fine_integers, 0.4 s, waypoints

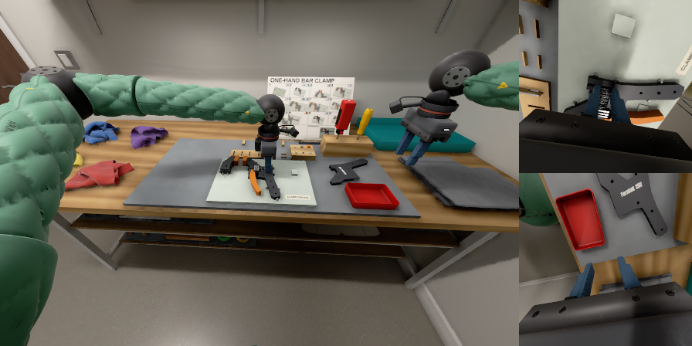R 593 -401 154, 0 0 -100, 100 0 0, 43. L 655 0 49, 0 0 -100, -100 -1 0, 19. Base. Head 3 38. Camera 146 1 434, 78 4 -63, 5 -100 0
59322,-40105,15443,-22203,-22189,20,4336,65484,-37,4904,22299,-22100,9,1891,0,0,0,549,6719

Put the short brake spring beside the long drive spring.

59339,-40062,15451,-22226,-22212,108,4336,65484,-40,4910,22299,-22098,7,3391,0,-62,1,517,6707
